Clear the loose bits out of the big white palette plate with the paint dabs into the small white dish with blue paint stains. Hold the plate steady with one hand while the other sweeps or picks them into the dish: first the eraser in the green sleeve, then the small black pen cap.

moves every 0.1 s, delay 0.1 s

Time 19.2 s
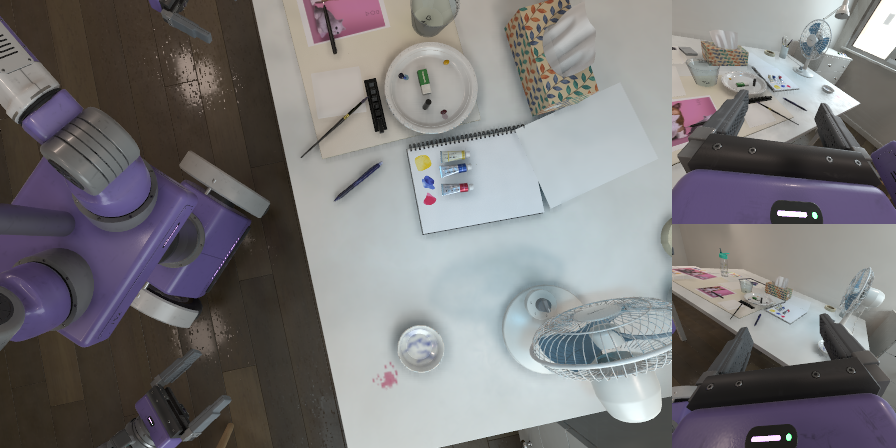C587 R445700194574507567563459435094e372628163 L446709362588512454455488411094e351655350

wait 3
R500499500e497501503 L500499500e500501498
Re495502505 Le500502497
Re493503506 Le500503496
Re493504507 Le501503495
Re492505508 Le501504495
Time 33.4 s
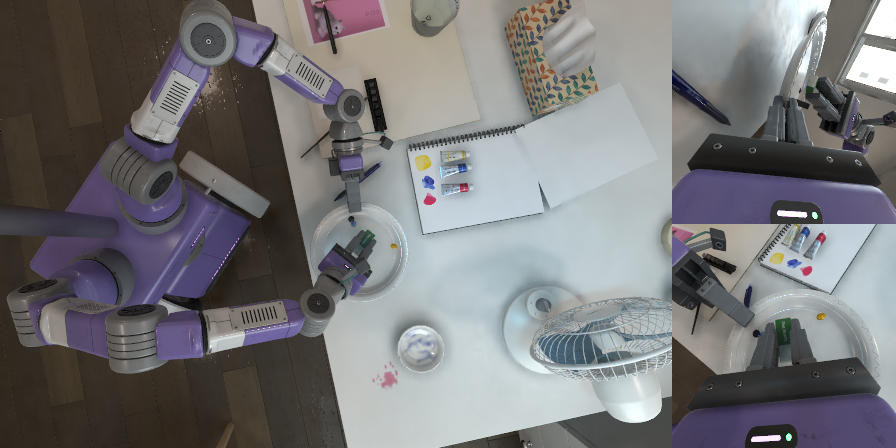C587 R518744255548565560577501437021e418685213 L511754271512539409507408462007e444692345

R513486478501511498500
R517495471501514497500
R519501466501517496500
R520504463501519496500
R520505461501520496500
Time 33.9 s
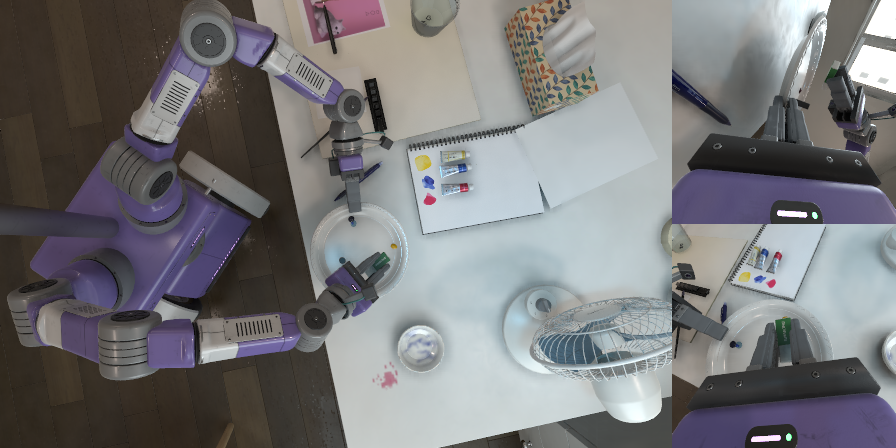C587 R527741239565560546558499418021e417683210 L511754271512539409507408462007e444692345

R521505461501519496500
R520504462501519497500
R520505462501519497500
R520507461501519496500
R521510458500519496500
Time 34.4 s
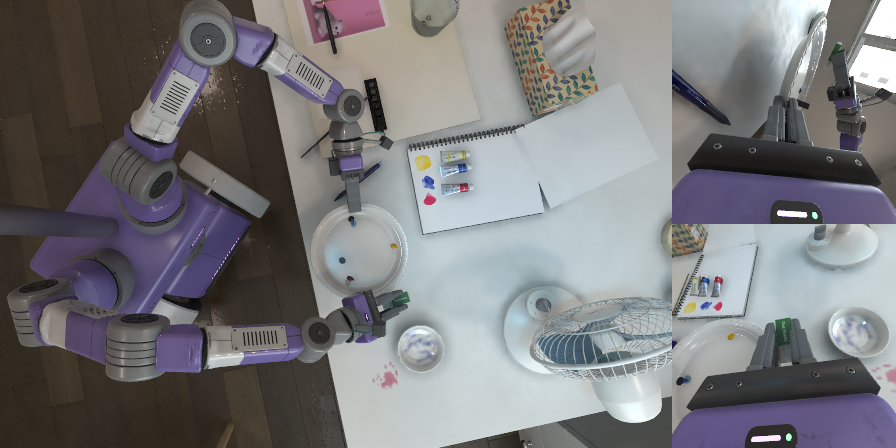C587 R538744218581555520525499403021e420687209 L511754271512539409507408462007e444692345

R522513456500519496500
R522516455501518496500
R521518456501517497500
R520517459501515497500
R515513471500511497500
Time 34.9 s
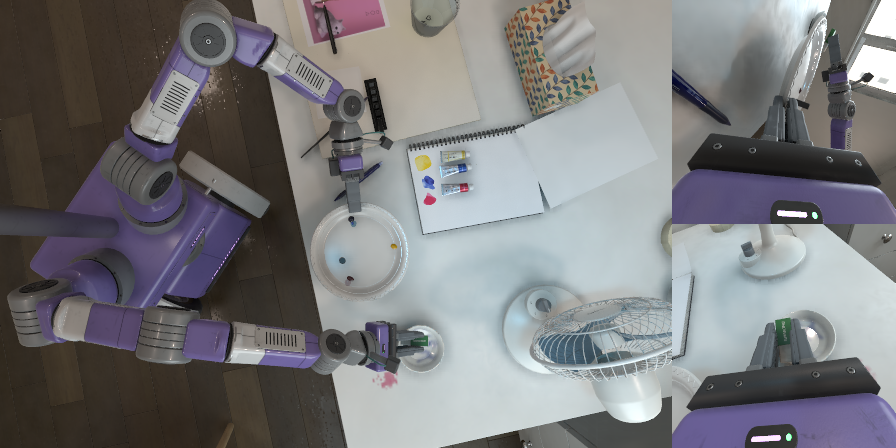C587 R550752195586550494493500400021e428704213 L511754271512539409507408462007e444692345

R510509480500507498500
R505504491
R502502498500501500500
R500500500
hold
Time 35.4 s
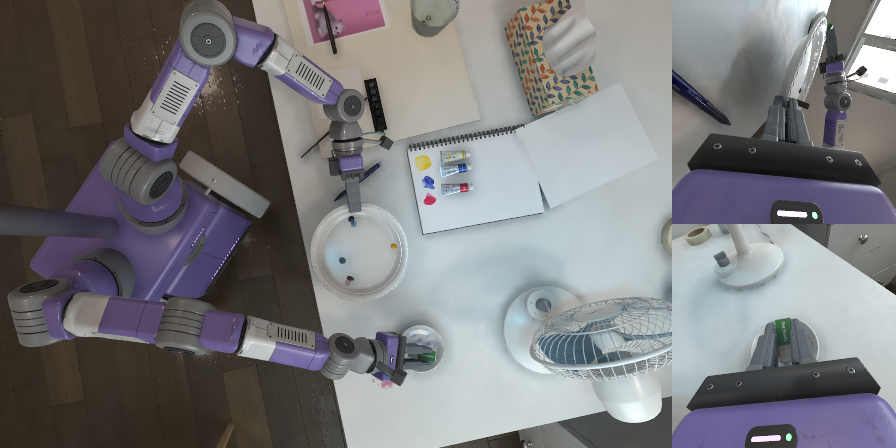C587 R552755189587548489487500401021e430711213 L511754271512539409507408462007e444692345

R500501500
R500506500
R500512500
R500517500
R500520500
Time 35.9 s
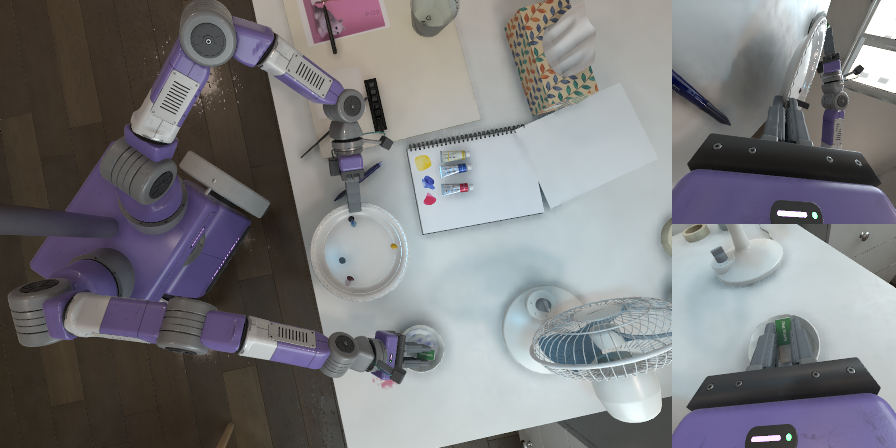C587 R552759189587548489487500401021e430713212 L511754271512539409507408462007e444692345

R500516500
R500510500500500500511
hold
R500504500
hold
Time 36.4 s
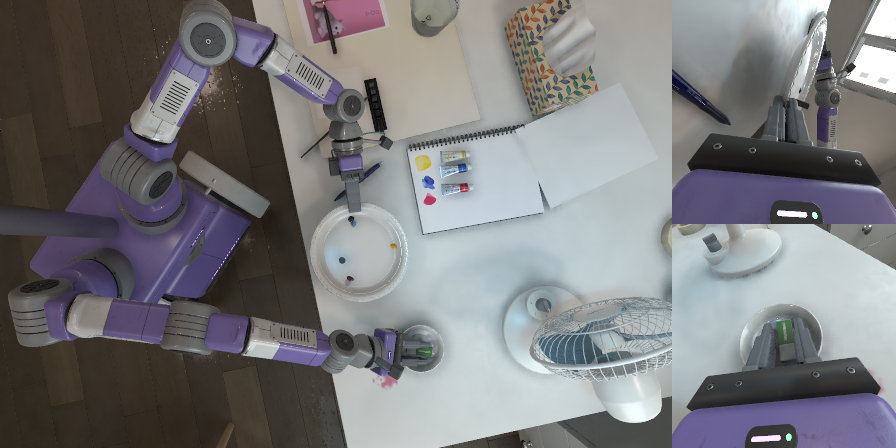C587 R552764189587548489487500401032e431716211 L511754271512539409507408462007e444692345

hold
hold
R500495500
R499489500
R497482503
R493477507500500500506
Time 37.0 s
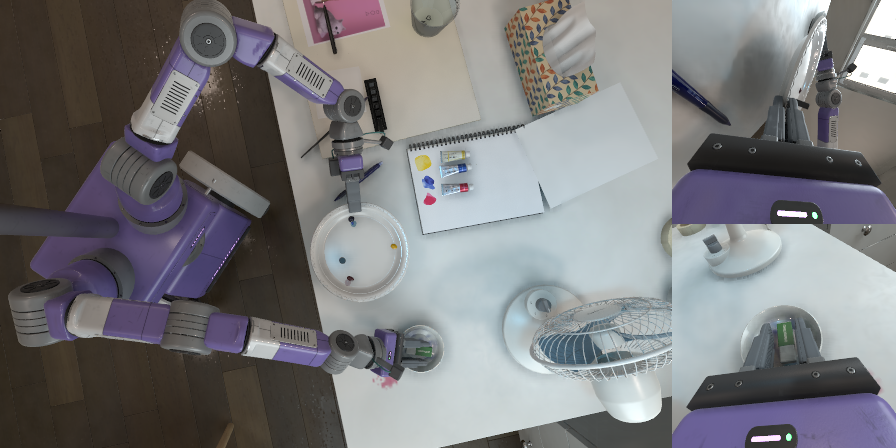C587 R552761189587548489487500401032e430712212 L511754271512539409507408462007e444692345

R486475514
R478476521
R470481528
R466484534
R463486537501500501500
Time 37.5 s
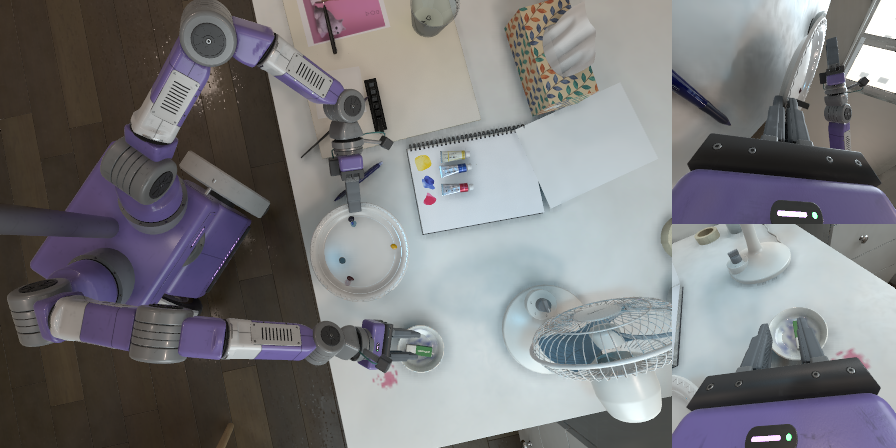C587 R541749200587548488487500401038e420688211 L511754271512539409507408462007e444692345

R462487538
R462490538
R463493537
R463497537501500500500
R462499537
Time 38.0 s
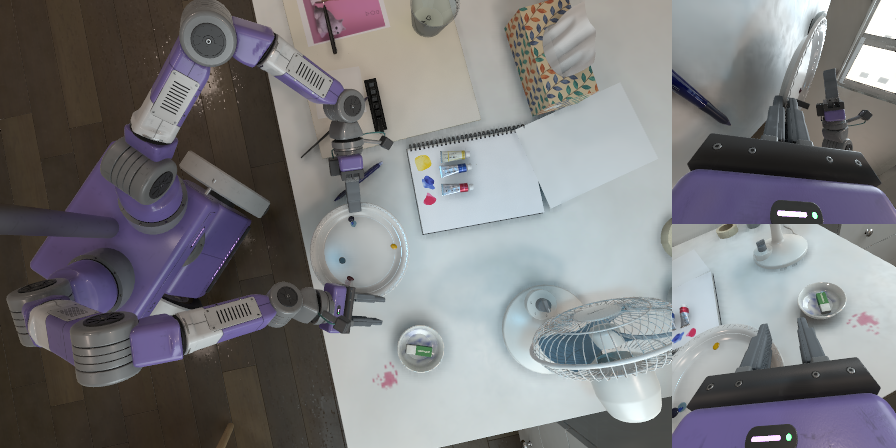C587 R521743220587549489487501401038e408672212 L511754271512539409507408462007e444692345

R462500537
R463501536
R466502533501501501500e486487516
R471501528e488490516
R480501520e492493511
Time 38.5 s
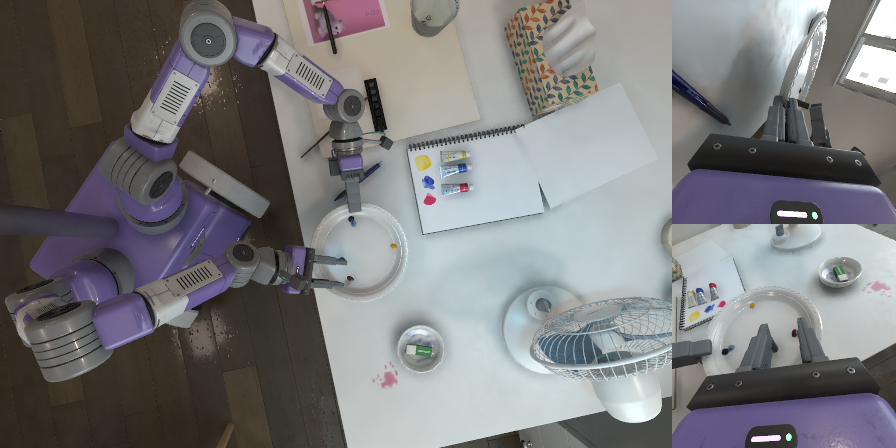C587 R501743240587549490487502401038e400665219 L511754271512539409507408462007e444691345

R488501512e495497506
R495501505e498498503
Re499499501
R500500500
hold
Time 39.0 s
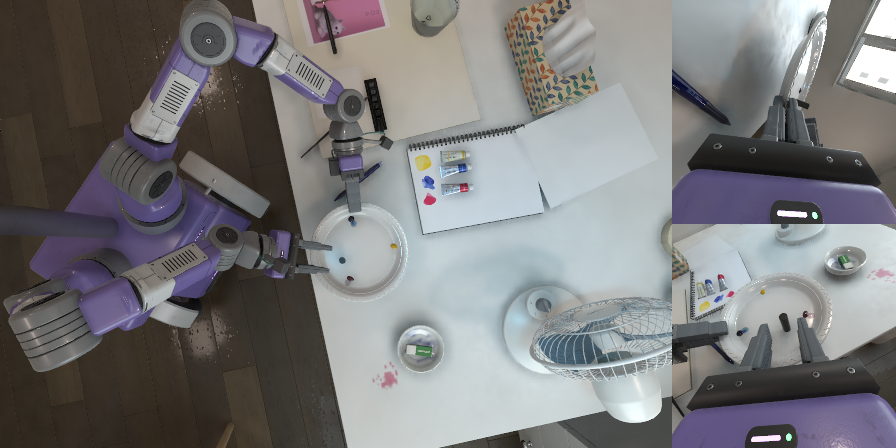C587 R496743244586549489487502401038e399664221 L511754271512539409507408462007e444691345

R501500500500500500492
R504502500
R508505499
R514508498
R518510497
R518511497499500499500
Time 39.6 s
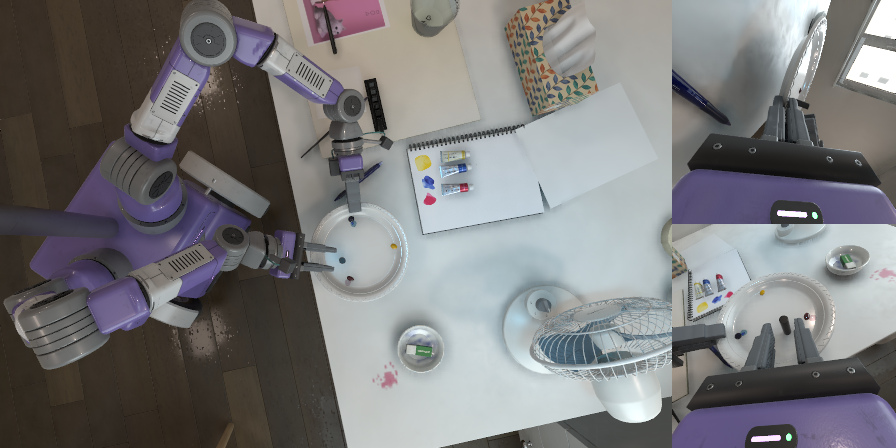C587 R501746244586549489487502401030e403667221 L511754271512539409507408462007e444691345

R514509498
R509506499
R505503499
hold
hold
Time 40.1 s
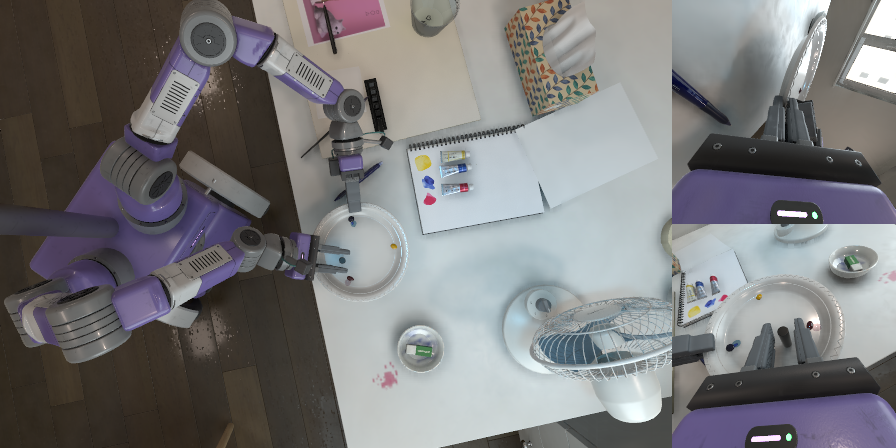C587 R506749243587548489486501401030e407671222 L511754271512539409507408462007e444691345

R500500500500500500470
hold
hold
R500501500
hold
hold
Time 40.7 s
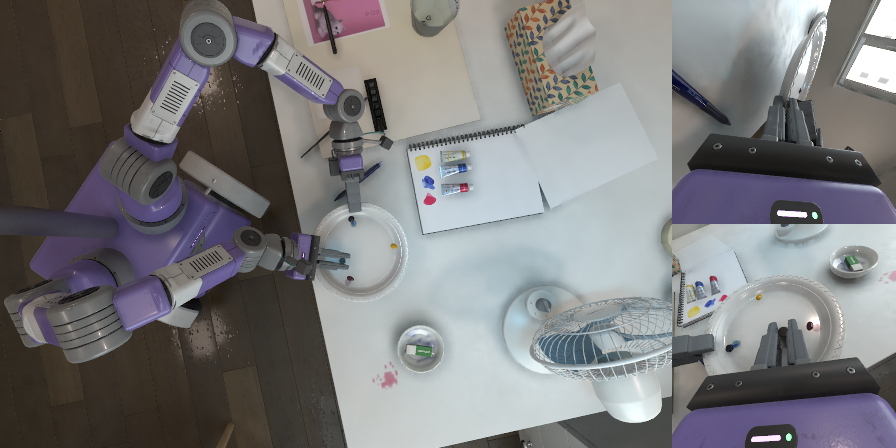C587 R506749243587548489486501401014e407671222 L511754271512539409507408461007e444691345

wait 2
R500496500
R501491500
R504485497
R508482493
R515483485
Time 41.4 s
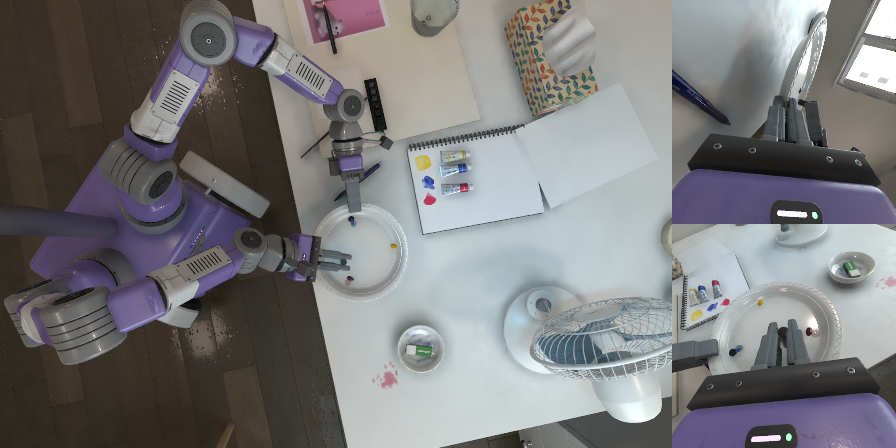C587 R508744241587548489486501401014e405669221 L511754271512539409507408462007e444691345

R522487477
R530493468e509508491
R536498464e515514492
R538502461499499500500
R538504461
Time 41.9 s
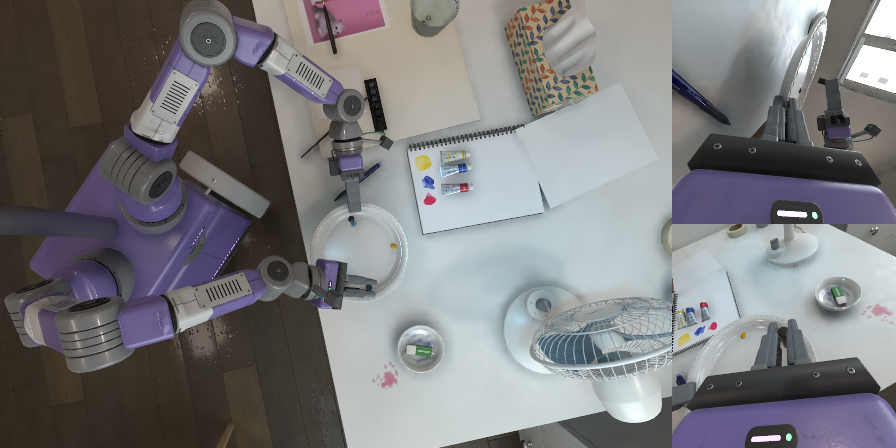C587 R525741225587549489487501401014e411674216 L511754271512539409507408462007e444691345

R537507461
R536510463
R532512468e521532501
R528513474e519533485
R526513476
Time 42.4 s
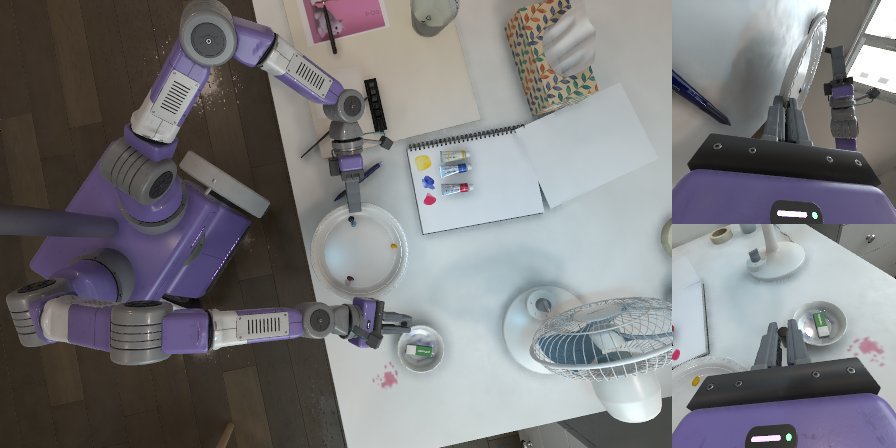C587 R542746207587549489487500401014e422690213 L511754271512539409507408462007e444691345

R527514473
R525514475
R518511480
R511507487
R506504494
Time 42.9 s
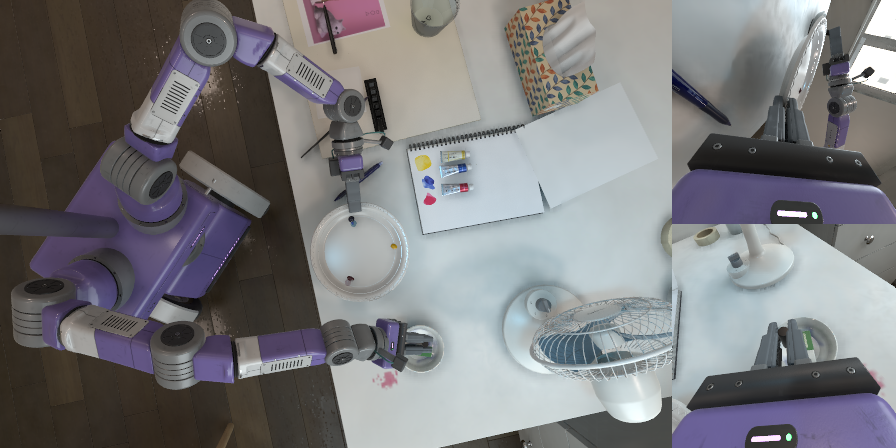C587 R553752196587548489487500401014e428711200 L511754271512539409507408462007e444691345

R502502498
hold
hold
hold
R500501500
R500506500
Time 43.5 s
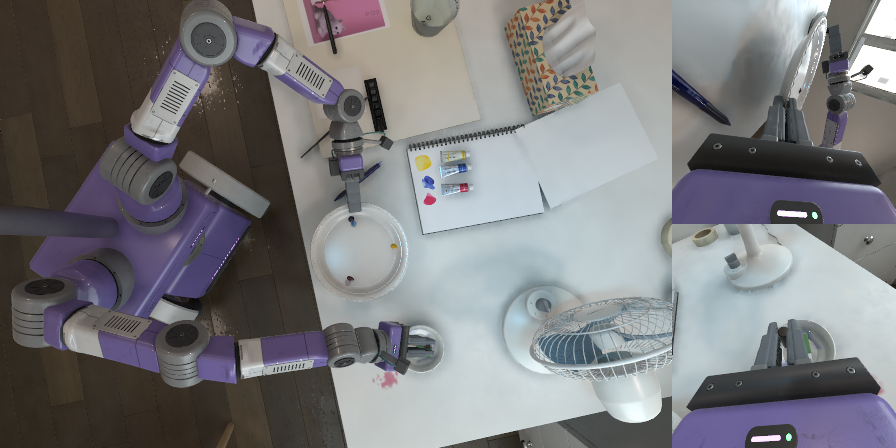C587 R554753195587548489487500401014e429713200 L511754271512539409507408462007e444691345

R500512500
R500518500
R500520500
R500515500
R500509500499500500512
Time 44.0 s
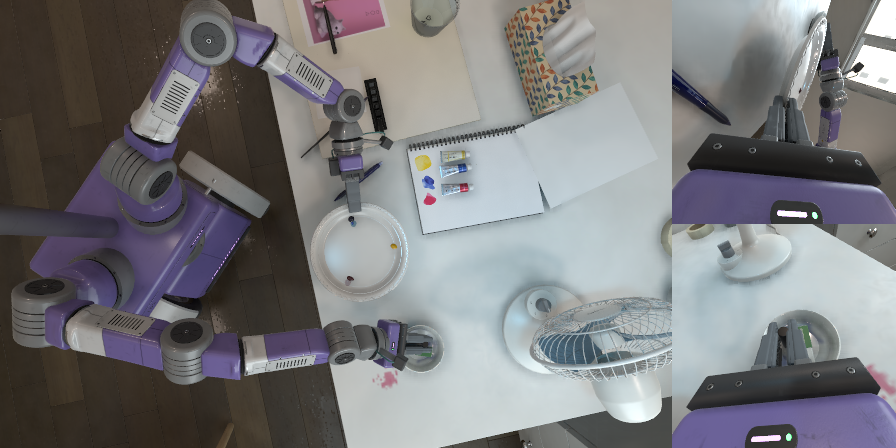C587 R554761195587548489487500401014e430717201 L511754271512539409507408462007e444691345

R500504501
hold
R500501500
hold
hold
R499497500 L503500506500498500500
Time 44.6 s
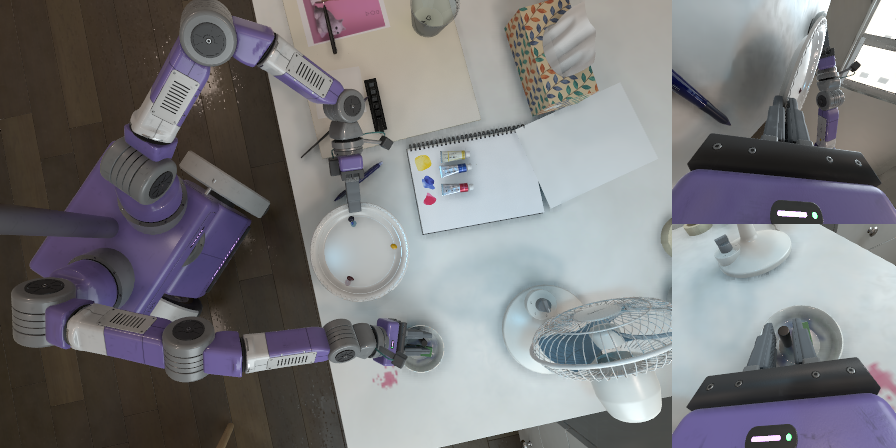C587 R554762195587548489487500401026e430717201 L511754271512539409507408462007e444691345

R497494500 L505500514500496500500
R494488501 L508500526500493500500
R492483501500500500540 L512500536499490500500
R487475502500500500540 L516501546499487500500
R482471504500500500540 L518501553500485500500e486499509
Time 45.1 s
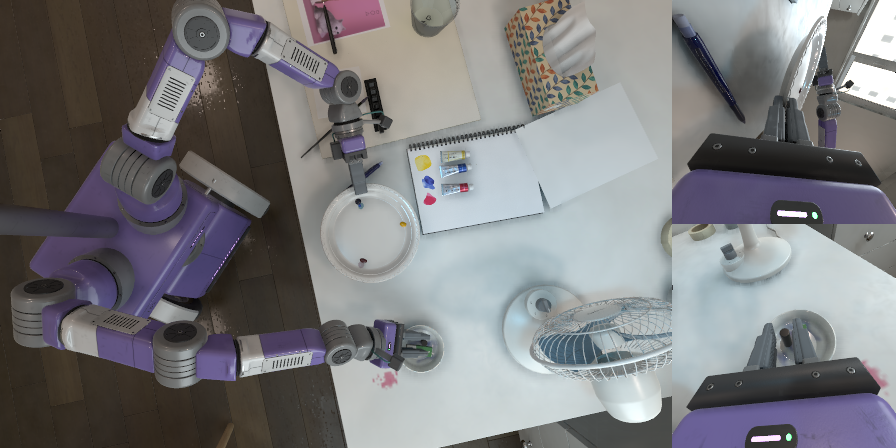C587 R550754196587548489487500401026e427706201 L517754287525538411513408464007e439692349

R476466503500501500540e482450510 L518500556500484499500e486499508
R472465503501501501540e478451512 L517500556499484499500
R473467503501500501540 L517502556499484500500
R476472503500500500533 L518501556500484500500
R482481502 L519500556500484500500
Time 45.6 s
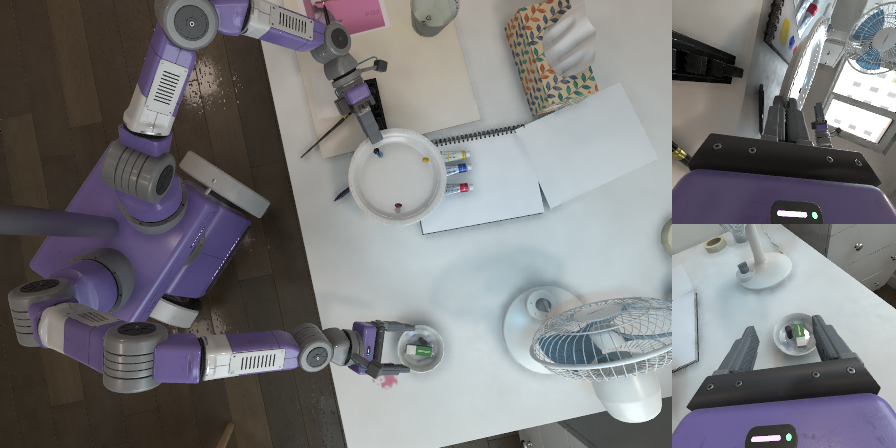C587 R537737197587548488487500401090e416682207 L526754318551538422522407469007e432693354

R489488503 L518501557499484500500
R495495501500500501500 L518502557499484499500
L517502556500484499500
L516502553500484500500
L515505548500486500500
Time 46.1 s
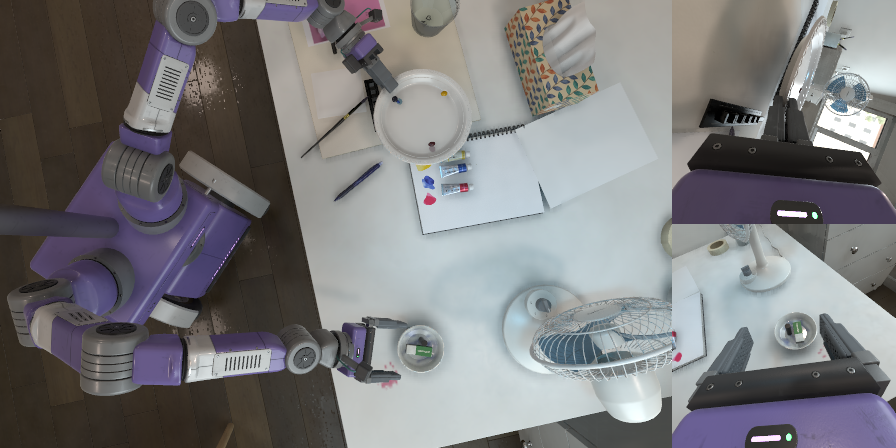C587 R534733198587548488487500401094e413678207 L535755348571537440530407478007e431700358

L512511537500489500500
L508517525501493500500e507515503
L504519514502496501500
L501518506
L500513501502500501500
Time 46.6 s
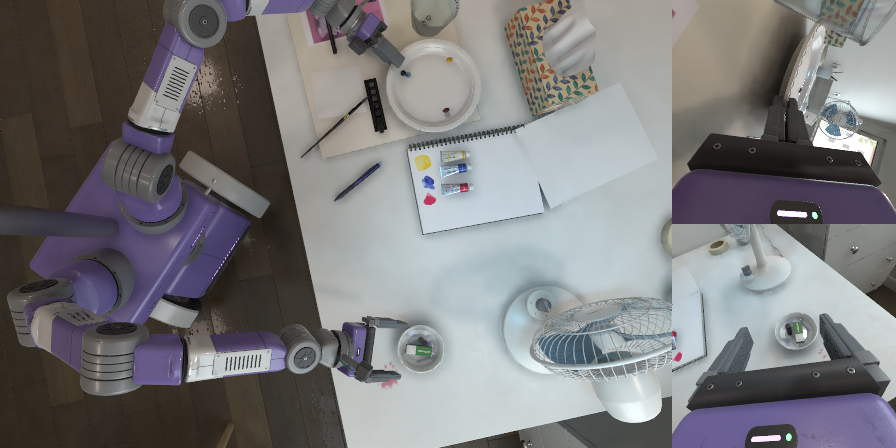C587 R534733198587549488487500401094e413678207 L539763360577539450533408480007e433707360

L500508500502500501510
L500503500502500501500
L500501500
hold
hold
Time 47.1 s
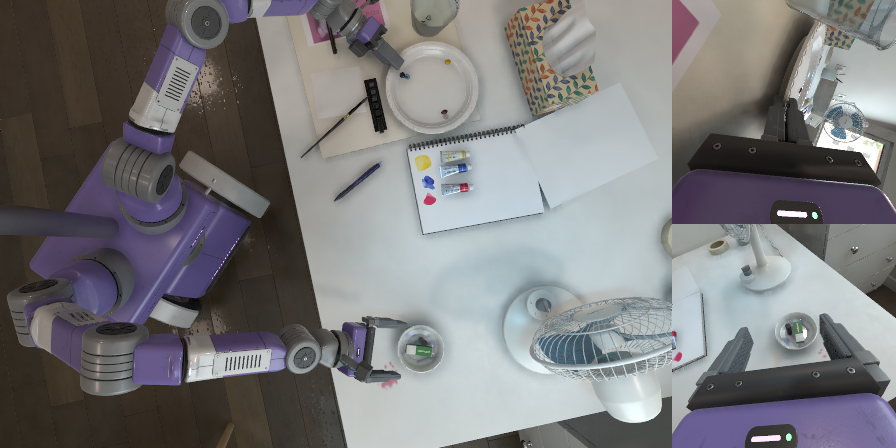C587 R534733198587549488487500401094e413678207 L539765361577541450534409478017e434708360

hold
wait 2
L497500502
L493498504
L487494508
L483488511500500501540
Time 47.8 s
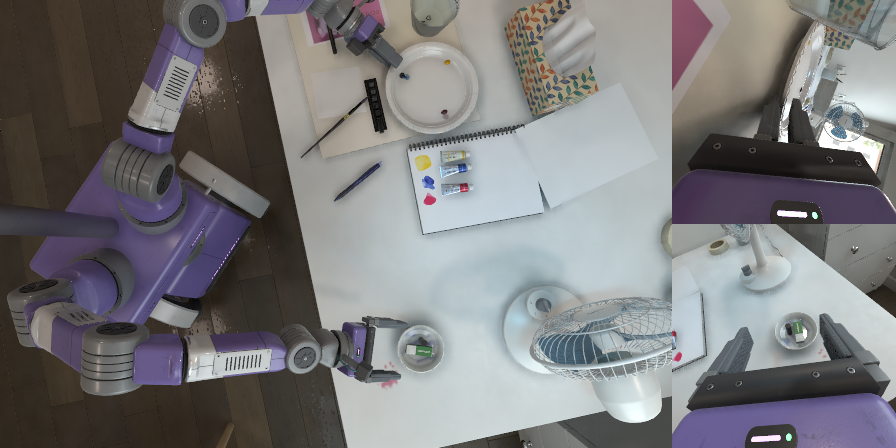C587 R534733198587549488487500401094e413678207 L536764362577541451534409478017e431706360

L479477514501500503540
L478467514502500504540
L479459513504501505540
L482456511504501506540
L487463509503500506540
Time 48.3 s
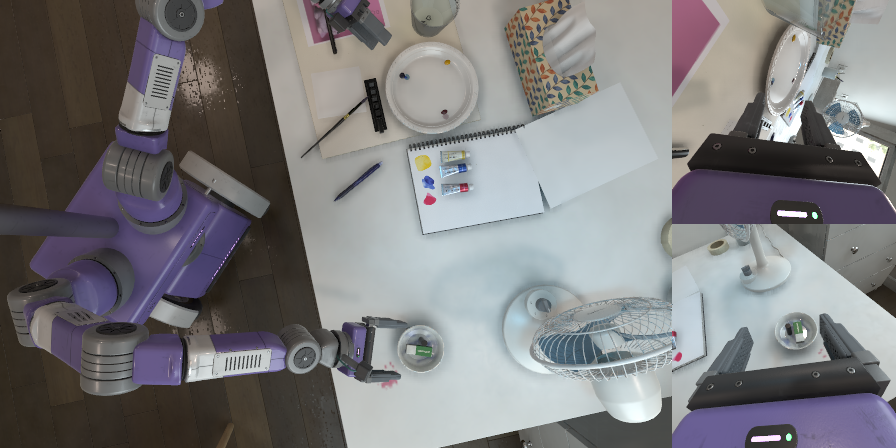C587 R534733198587548488487500401094e413678207 L525746369573549453541413473066e425691356

L491474506502500504528
L496487503502500502500
L499496501
hold
hold
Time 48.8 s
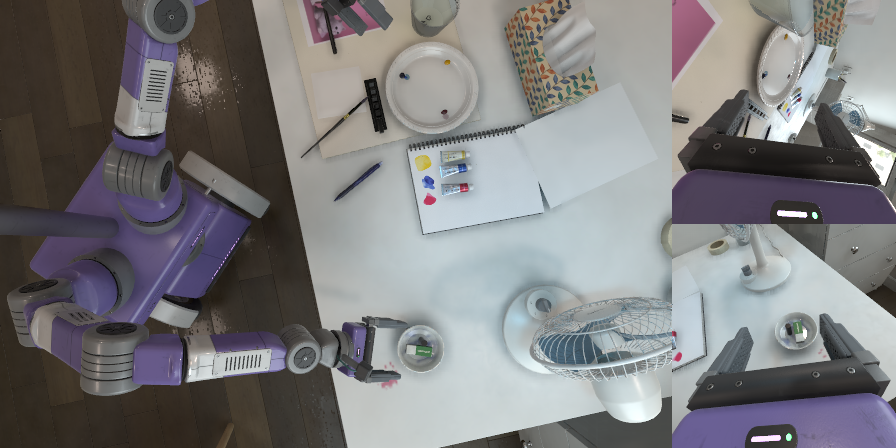C587 R534733198587549488487500401094e413678207 L522739371571553454545415471094e424686353

hold
hold
hold
hold
hold
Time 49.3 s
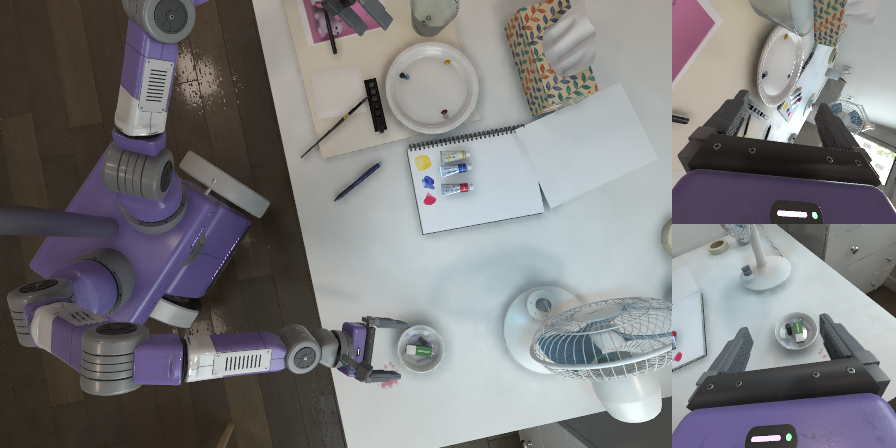C587 R534733198587549488487500401094e413678207 L522739371571553454544415471094e424686354

hold
hold
hold
hold
hold
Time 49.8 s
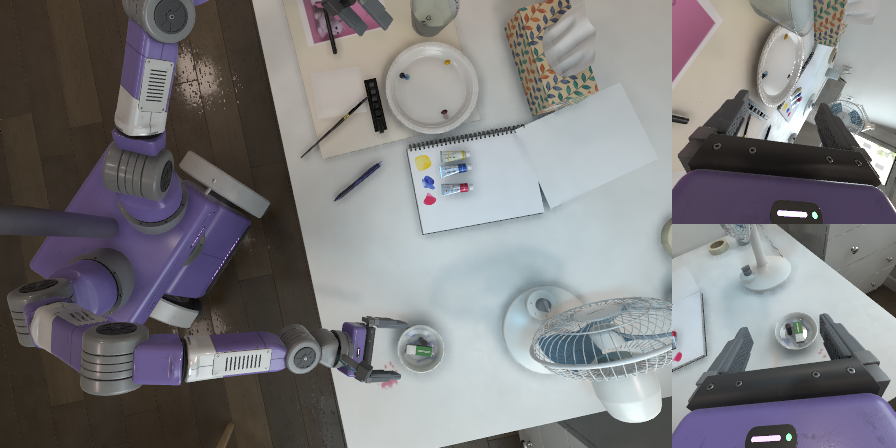C587 R534733198587549488487500401094e413678207 L522739371571553454544415471094e424686354

done
